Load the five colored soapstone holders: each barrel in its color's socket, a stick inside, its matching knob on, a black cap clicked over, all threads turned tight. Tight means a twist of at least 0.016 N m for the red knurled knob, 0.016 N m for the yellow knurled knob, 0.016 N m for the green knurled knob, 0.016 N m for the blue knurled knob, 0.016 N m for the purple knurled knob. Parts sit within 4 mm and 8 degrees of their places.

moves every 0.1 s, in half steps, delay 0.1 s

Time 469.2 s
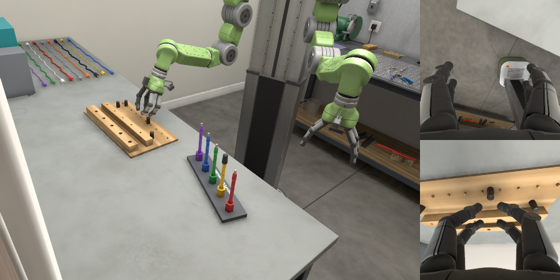C533 R445650528466591475559500420025t518479647i518521646m482520646r482480646e525604593 L600624440500600500414500552126t518574647i518426647m482426647r482574647e607580514

hold
hold
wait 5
R503500500
hold
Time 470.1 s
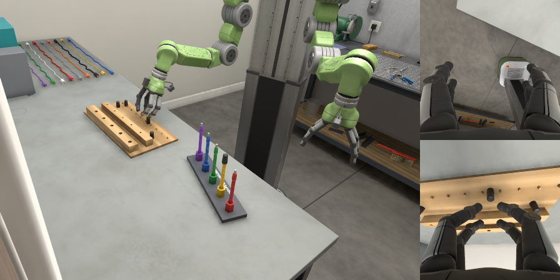C533 R445650528466591475559500419025t518479647i518521646m482520646r482480646e525604593 L600624440500600500414500552126t518574647i518426647m482426647r482574647e607580514

hold
hold
R500504500 L500496503
R500512500
R501520501
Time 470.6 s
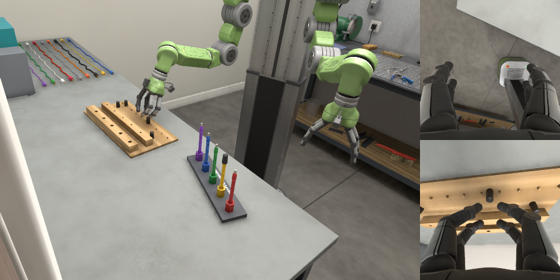C533 R445651528466591475559500419025t518479647i518521646m482520646r482480646e525604593 L600623440500600500414500552126t518574647i518426647m482426647r482574647e607580514

R501524501t501503500i500498500m500498500r500502500
R503520500t501505500i500496500m500496500r500505500
R501514501i500496500m500496500
R501506501t500505500i500496500m500496500r500505500
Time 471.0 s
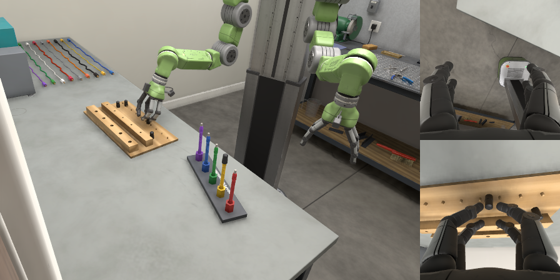C533 R445656528466591476559500419022t519482647i518519646m482519646r482481646e525604593 L600623440500600500414500552126t518574647i518426647m482426647r482574647e607580514

Rt500505500i500496500m500496500r500505500
Rt500505500i500496500m500496500r500505500
Rt500505500i500496500m500496500r500505500
R500500503t499500500i500501500m500496500r500505500
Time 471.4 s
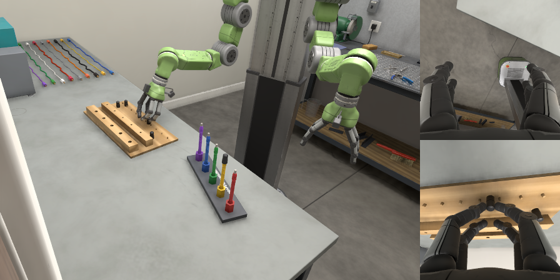C533 R445657528466591475559500419012t519487647i518516647m482514646r482487647e525604593 L600623440500600500414500552126t518574647i518426647m482426647r482574647e607580514

Rt500499500m500496500r500505500
Ri500500499m500495500r500505500
Rm500495500r500505500
Rm500495500
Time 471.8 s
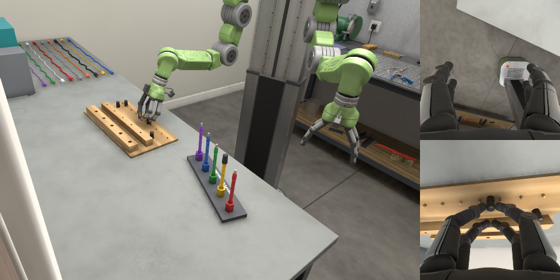C533 R445657528466591475559500419013t519487647i518516646m482509647r482493647e525604593 L600623440500600500414500552126t518574647i518426647m482426647r482574647e607580514

Rt500504498i500496499m500497498r500504498
R501500501t500511495i500487495m500487493r500513493
Rt500517492i500478490m500479488r500522487
Rt500517492i500476489m500477487r500524486
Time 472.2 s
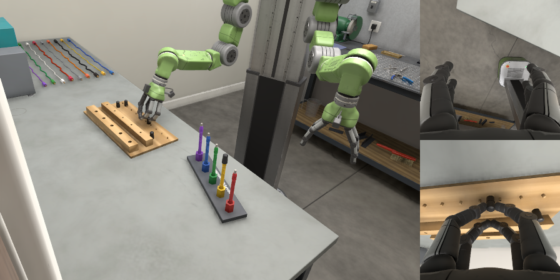C533 R445657528466591475559500419009t519489646i518515646m482507646r482495646e525604593 L600623440500600500414500552126t518574647i518426647m482426647r482574647e607580514

Ri500476489
hold
hold
R500488503r500522487
R501476501
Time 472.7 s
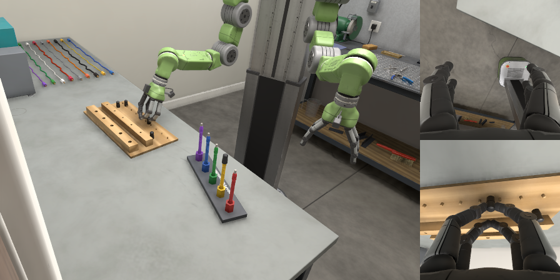C533 R445657528466591475559500419008t519490646i518514646m482506646r482496646e525604593 L600623440500600500414500552126t518574647i518426647m482426647r482574647e607580514

R508470491
R515466479
R528464463500502500500
R539462448
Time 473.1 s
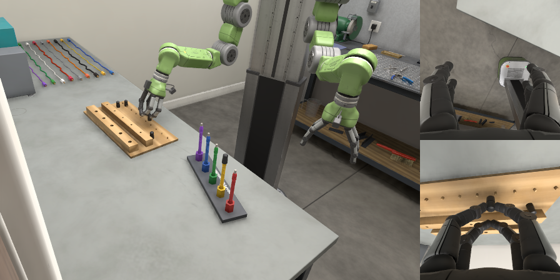C533 R447651525466591475559500419008t519490646i518514646m482506645r482496646e525604593 L600623440500600500414500552126t518574647i518426647m482426647r482574647e607580514

R547460440
R551460433499502499500
R555462428
R557460424
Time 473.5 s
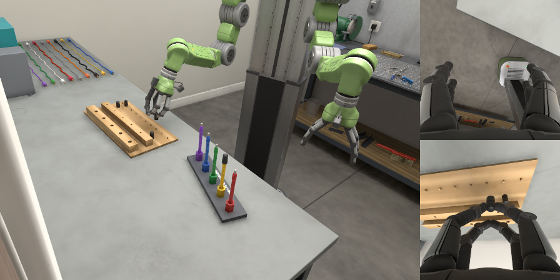C533 R455644514465591476558501419008t519490646i518514646m482506645r482496646e522603589 L600623440500600500414500552126t518574647i518426647m482426647r482574647e607580514

R558460423500502500500
R558460423
R560462424499502499500
R560462424
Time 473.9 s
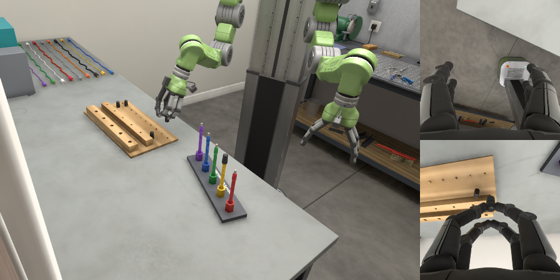C533 R469634495465591477557501418008t519490646i518514646m482506645r482496646e519600578 L600623440500600500414500552126t518574647i518426647m482426647r482574647e607580514

R558460423
R558458423499502499500
R558460426
R558460426
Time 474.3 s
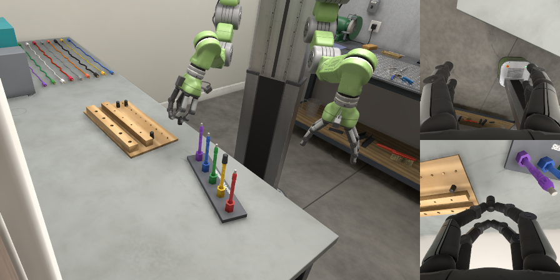C533 R481627480465591477556500417008t519490646i518514646m482506645r482496646e519596563 L600623440500600500414500552126t518574647i518426647m482426647r482574647e607580514

R558460426500500500500
R558460423500502500500
R557462424499502499500
R555464428
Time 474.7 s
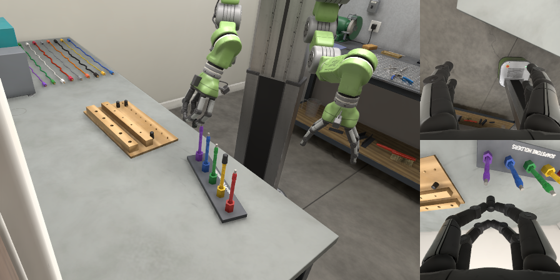C533 R494619462464591478554501416008t519490646i518514646m482506645r482496646e522587546 L600623440500600500414500552126t518574647i518426647m482426647r482574647e607580514

R553472434 L500498503
R550482437499502499500
R539496448
R528510463
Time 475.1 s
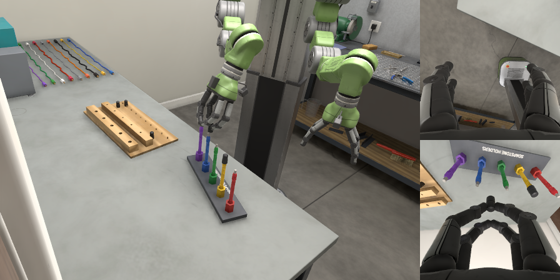C533 R507612444464591478553501415008t519490646i518514646m482506645r482496646e527576532 L600623439500600500414500552126t518574647i518426647m482426647r482574647e607580514

R515520481
R506520497
R499512504
hold
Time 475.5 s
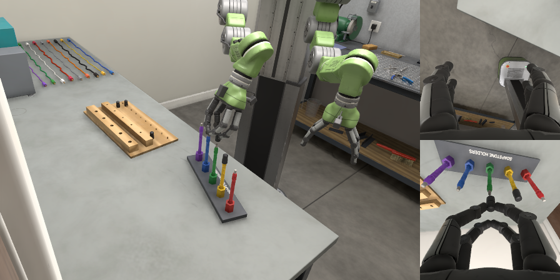C533 R512615438464591478552500415008t519490646i518514646m482506645r482496646e529573528 L600623439500600500414500552126t518574647i518426647m482426647r482574647e607580514

hold
hold
hold
hold
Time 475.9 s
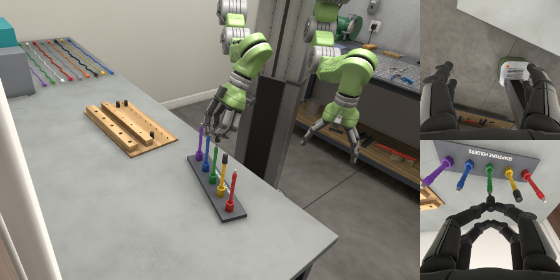C533 R511616438465591478553500415008t519490646i518514646m482506645r482496646e529573528 L600623440500600500414500552126t518574647i518426647m482426647r482574647e607580514

hold
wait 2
R497498506
hold
hold
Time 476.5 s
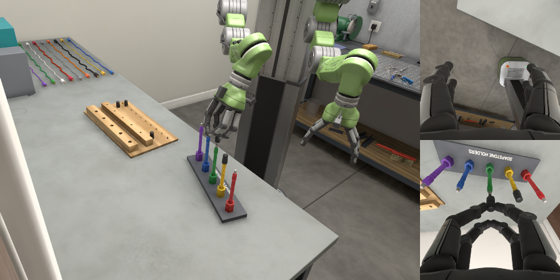C533 R511616438465591478553500415008t519490646i518514646m482506645r482496646e529573528 L600623439500600500414500552126t518574647i518426647m482426647r482574647e607580514

hold
R499504504
R497510506
R497516506
R499516504
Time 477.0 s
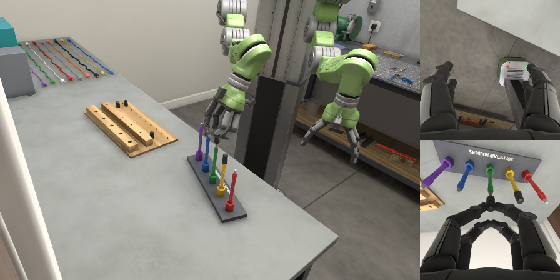C533 R511617439465591478553500415008t519490646i518514646m482506645r482496646e529574529 L600623439500600500414500552126t518574647i518426647m482426647r482574647e607580514

R499516504t500515493i500476488
R500514503
R500514503
R500510503
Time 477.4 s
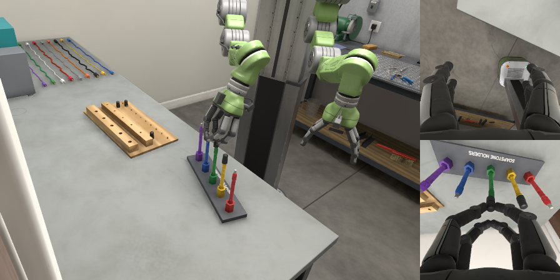C533 R511621439464591478553500415008t519490646i518514645m482506645r482496646e529575529 L600623439500600500414500552126t518574647i518426647m482426647r482574647e607580514

R499506504
hold
R499506504
hold
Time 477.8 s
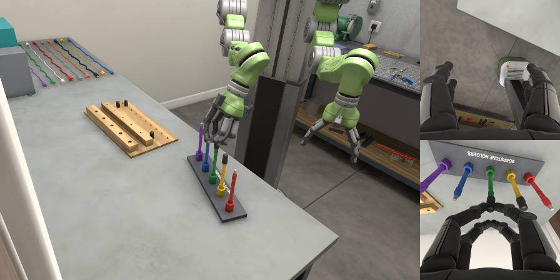C533 R511622439465591478553500415008t519489646i518513645m482506645r482496646e529575529 L600623440500600500414500552126t518574647i518426647m482426647r482574647e607580514

R499504504
R499498504
R497490506
R499484504
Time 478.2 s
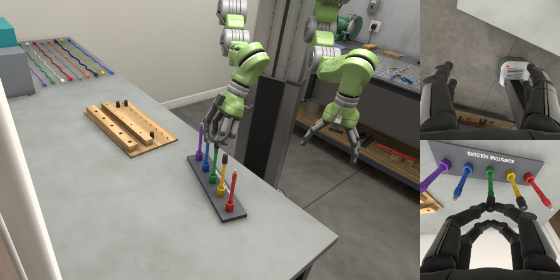C533 R511622439465591478553500415008t519489646i518513645m482506645r482496646e529575529 L600623439500600500414500552126t518574647i518426647m482426647r482574647e607580514

R499478504
R500478503499500501500
R500482503
R500488503
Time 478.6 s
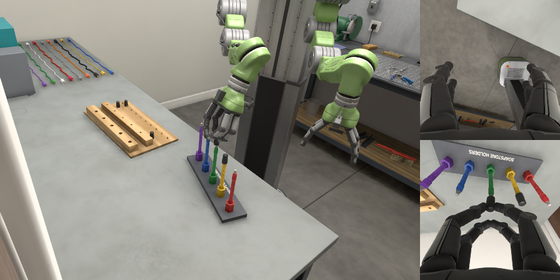C533 R511618439464591478553500415008t519489646i518513645m482506645r482496646e529575529 L600623439500600500414500552126t518574647i518426647m482426647r482574647e607580514

R499494504
Rt500516492i500478490
hold
hold
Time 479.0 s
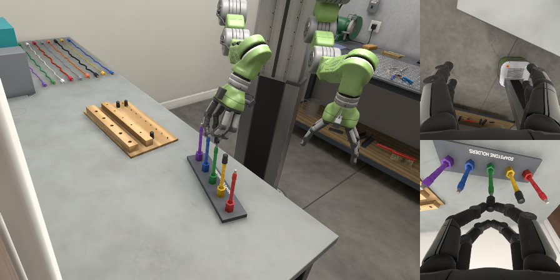C533 R511617439464591478553500415008t519489646i518513645m482506645r482496646e529574529 L600623439500600500414500552126t518574647i518426647m482426647r482574647e607580514

hold
hold
R501506501
R501514501
R500518503
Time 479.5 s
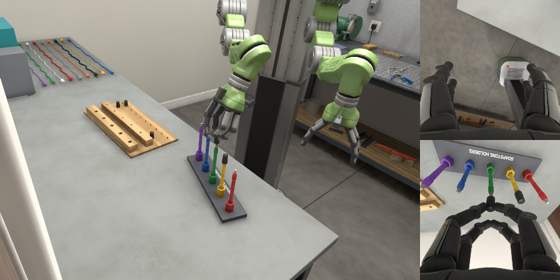C533 R511618439464591478553500415008t519489646i518513645m482506645r482496646e529574529 L600623439500600500414500552126t518574647i518426647m482426647r482574647e607580514

R500518503
R500518503
R499514504
R499508504
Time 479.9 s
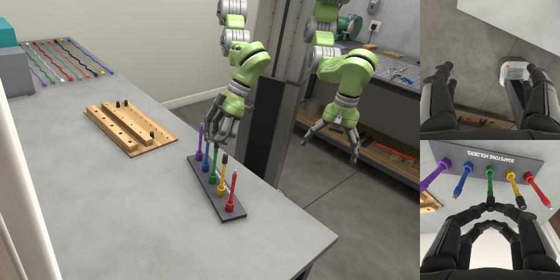C533 R511621438464591478553500415008t519489646i518513645m482506645r482496646e529575529 L600623439500600500414500552126t518574647i518426647m482426647r482574647e607580514

hold
hold
hold
R497506503t500519491i500473487m500474485r500526484
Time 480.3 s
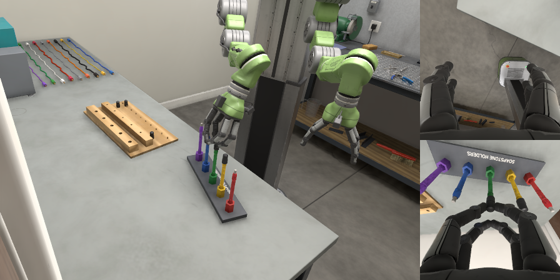C533 R511623439464591478553500415008t519489646i518513645m482506645r482496646e529575530 L600623440500600500414500552126t518574647i518426647m482426647r482574647e607580514

R497510503t500525486i500466480m500466477r500534476
R499516504t500526486i500464479m500465476r500535475
R500520506t500526485i500464478r500535474
R500518503
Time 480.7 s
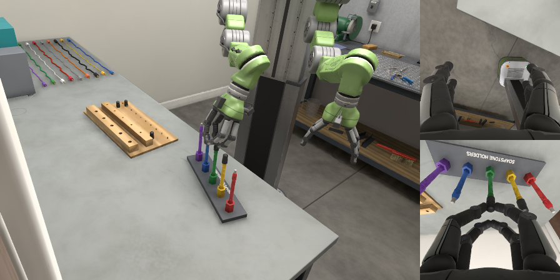C533 R511624438464591477553500415007t518490646i518513645m482506645r482496645e529576530 L600623440500600500414500552126t518574647i518426647m482426647r482574647e607580514

R499522504
R497526506
R497528506
R497528506
